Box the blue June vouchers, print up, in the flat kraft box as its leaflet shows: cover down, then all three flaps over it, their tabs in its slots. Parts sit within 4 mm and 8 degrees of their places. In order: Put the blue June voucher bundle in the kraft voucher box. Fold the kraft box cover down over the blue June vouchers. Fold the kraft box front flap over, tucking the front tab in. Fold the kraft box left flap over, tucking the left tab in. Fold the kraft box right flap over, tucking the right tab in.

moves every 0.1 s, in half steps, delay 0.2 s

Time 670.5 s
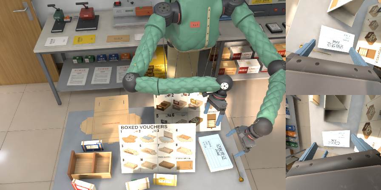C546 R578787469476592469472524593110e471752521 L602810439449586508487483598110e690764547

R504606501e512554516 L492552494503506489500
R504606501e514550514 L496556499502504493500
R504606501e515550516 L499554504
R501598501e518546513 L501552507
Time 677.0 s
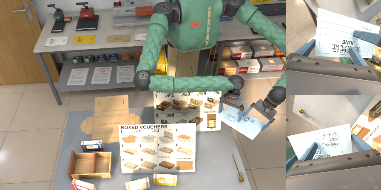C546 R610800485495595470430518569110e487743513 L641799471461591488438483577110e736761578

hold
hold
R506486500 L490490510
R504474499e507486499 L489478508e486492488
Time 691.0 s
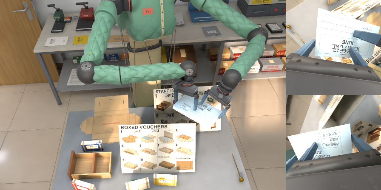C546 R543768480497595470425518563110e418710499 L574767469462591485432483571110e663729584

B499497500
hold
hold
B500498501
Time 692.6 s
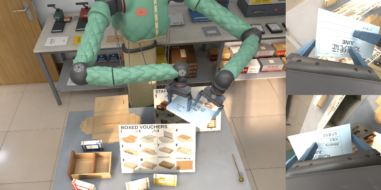C546 R534768479497595470424518563110e409711497 L565767468462591485431483571110e653729584

B499492501
B499494501
B499495501
hold
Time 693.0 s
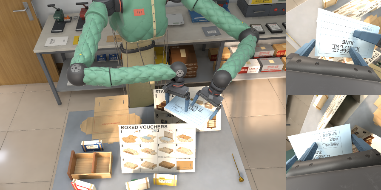C546 R531768478497595470424518562110e406710496 L562767468462591485431483570110e649729584

B500498500
hold
B500498500
B499497500
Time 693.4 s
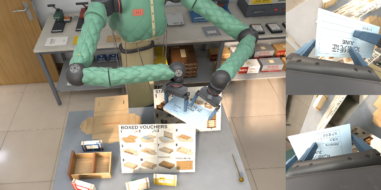C546 R530768478497595470424518562110e405710495 L561767468462591485431483570110e648729584

B499496501
B499494501
B499493501
B499492501
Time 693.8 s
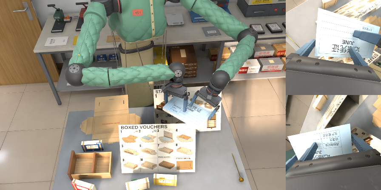C546 R529768478497595470424518562110e404710495 L560767468462591485431483570110e647729584

B499491501
B499490502
B499490502
B498489501
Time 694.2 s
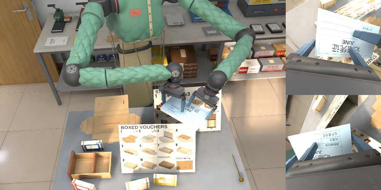C546 R526768478498595470424518562110e401710494 L557767467462591485431483570110e644729584

B498490501
B499490501
B499491501
B499492501
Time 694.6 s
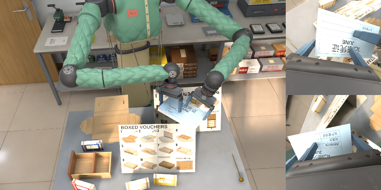C546 R522768477498595470423518562110e397710493 L553767467462591485430483570110e640729584

B499493501
B499494501
B499496501
B500498500
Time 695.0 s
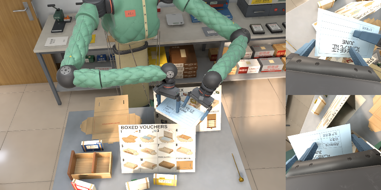C546 R519768477498595470423518561110e394710493 L551767467462591484430483569110e636729584

hold
B500499500
B499498500
B499497501
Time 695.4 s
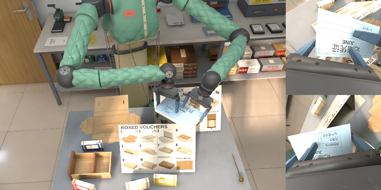C546 R518768477498595470423518561110e393710492 L550767467462591484430483569110e635729584

B500496501
B500494501
B499493501
B498492501
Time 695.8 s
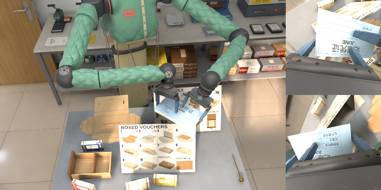C546 R517768477498595470423518561110e392710492 L549767467462591484430483569110e634729584

B499491501
B499490501
B498489501
B498488502
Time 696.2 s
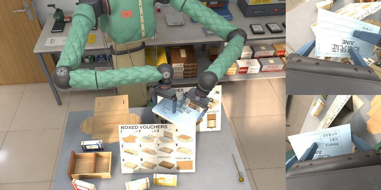C546 R514768476498595470423518561110e389711491 L546767466463591484430483569110e631729584

B498487502
B498486502
B498486502
B498485502
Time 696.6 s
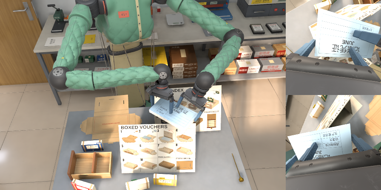C546 R510768476498595470422518561110e385710490 L542767466463591484429483569110e626729584

B498484502
B498484502
B498483502
B498483502
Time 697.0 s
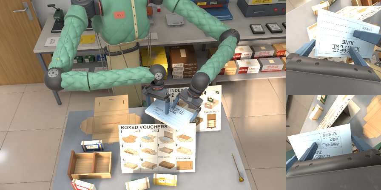C546 R504768475498595470422518560110e380710489 L536767465463591484429483568110e620729584

B497483502
B497482502
B498482502
B498483502
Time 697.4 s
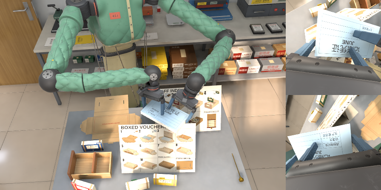C546 R498768474498595470422518560110e373710487 L530767465463591484428483568110e613729584

B497483502
B497483503
B498483503
B498483502
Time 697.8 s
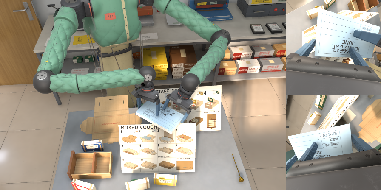C546 R492768473499595470421518559110e367710485 L524767464463591483428483567110e606729584

B498484502
B498485502
B498486502
B498486502
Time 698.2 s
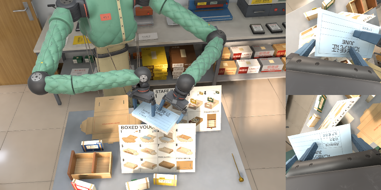C546 R486768472499595470421518559110e361710483 L518767463463591483427483567110e600729583

B498486502
B498488501
B498489501
B499490501
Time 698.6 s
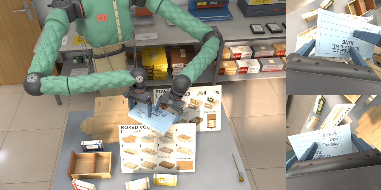C546 R481768471499595470421518558110e356710481 L513767462463591483427483566110e594729583

B499490501
B499492501
B499493502
B499494501
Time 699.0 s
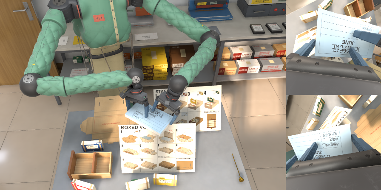C546 R477768470499595470420518558110e352710480 L509767462463591483427483566110e590729583

B499495500
B499497500
B500498501
hold
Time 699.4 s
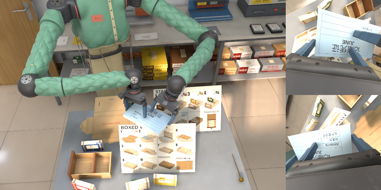C546 R475768470499595470420518558110e350710480 L507767461463591483427483566110e587729583

B500499500
B499498500
B498497501
B498496502
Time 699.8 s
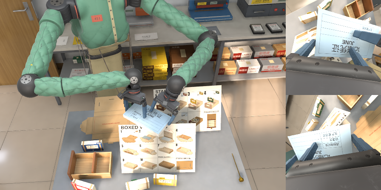C546 R475768470499595470420518558110e349710479 L507767461463591483427483566110e587729583

B497494502
B497493502
B496492502
B496491502
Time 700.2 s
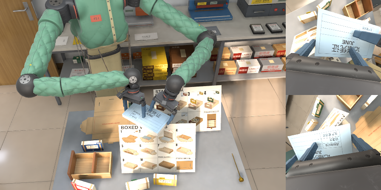C546 R474768471499595470420518557110e348710479 L506767462463591482426483566110e585729584

B496491503
B496491503
B496491502
B496491502
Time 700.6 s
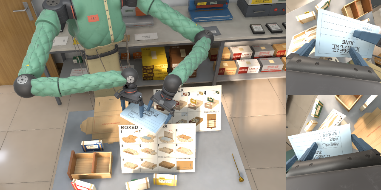C546 R471768471500595470419518557110e345710479 L503767463463591482426483565110e581729585

B496491503
B496492503
B496493502
B497494501
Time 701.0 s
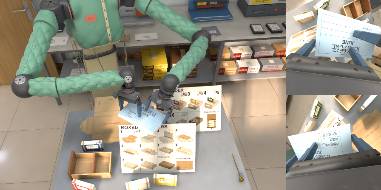C546 R468768472500595470419518556110e342710479 L500767464464591482425483564110e578729587

B498495501
B499496501
hold
hold
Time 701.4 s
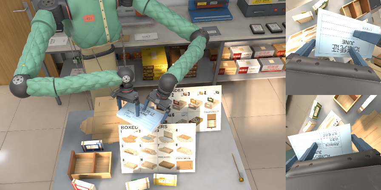C546 R466768472500595470419518556110e340710479 L498767465464591482425483564110e575729588

B499499501
B498497501
B498496501
R500490500499500496500 B498495502
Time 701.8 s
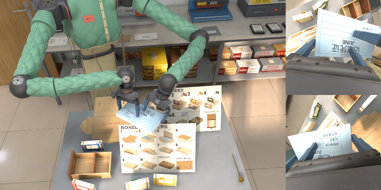C546 R466768472500595470419518555110e340711479 L498767465464591482425483564110e574729588

R501492499 B497494502
B496492502
B496491502
B496491503
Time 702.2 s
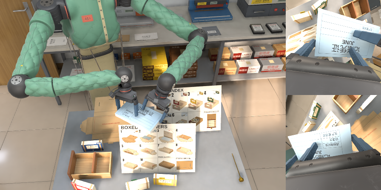C546 R464768473500595470418518555110e338710479 L496767466464591482425483564110e572729589

B496491503
B496491503
B496491502
B495491502
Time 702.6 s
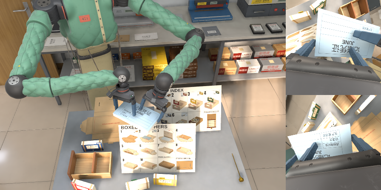C546 R461768474501595470418518554110e335711478 L493767467464591481424483563110e569729591

B496492503
B497492502
B497493501
B497495502
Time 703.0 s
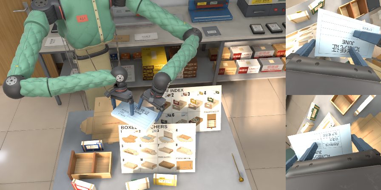C546 R458768475501595470418518554110e332711478 L491767468464591481424483562110e565729592

B498496502
hold
hold
B499499500
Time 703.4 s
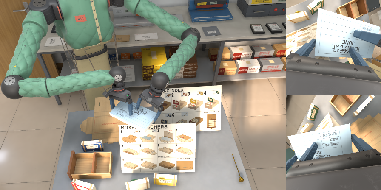C546 R457768475501595470417518553110e331711478 L489767468464591481423483562110e562729593

B499498500
B499497501
B498495502
B497494502
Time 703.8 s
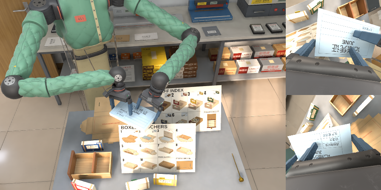C546 R456768475501595470417518553110e330711478 L489767468464591481423483562110e562729593

B497493502
B496492502
B496491502
B496491503
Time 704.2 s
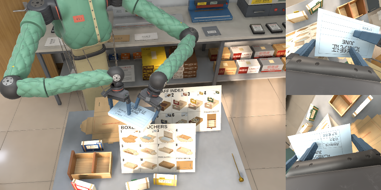C546 R454768475501595470417518553110e328710478 L487767469464591481423483562110e559729594

B496491503
B496491502
B496491502
B496491503
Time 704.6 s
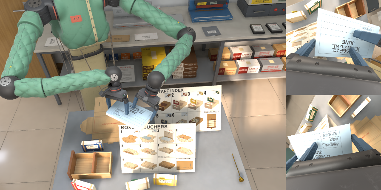C546 R451768476501595470417518552110e325711477 L484767470464591480423483561110e556729596

B496492503
B496493502
R506492500 B497494501
B498495501
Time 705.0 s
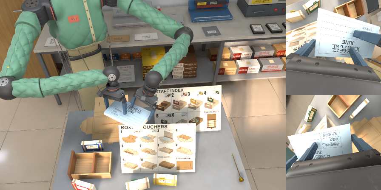C546 R449768477502595470416518552110e323711477 L481767471465591480422483560110e552729597

B499496501
hold
hold
B499499501
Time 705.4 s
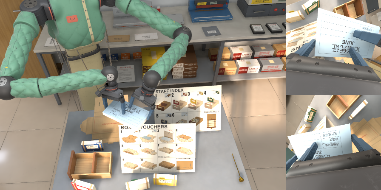C546 R447768477502595470416518551110e321711477 L479767471465591480422483560110e550729598

B498497501
B498496501
B498495502
B497494502
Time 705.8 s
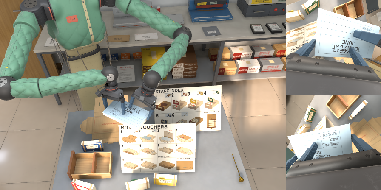C546 R447768477502595470416518551110e320711477 L479767471465591480422483560110e549729598

B496492502
B496491502
B496491503
B496491503
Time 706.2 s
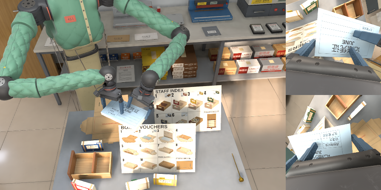C546 R444768478502595470416518551110e318710477 L477767472465591480421483560110e546729599

B496491503
B495491502
B496491502
B496491502
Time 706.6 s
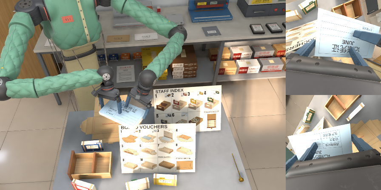C546 R442768478502595470415518550110e316710476 L474767473465591479421483559110e543729601

B496492502
B497494502
B498495502
B498496501
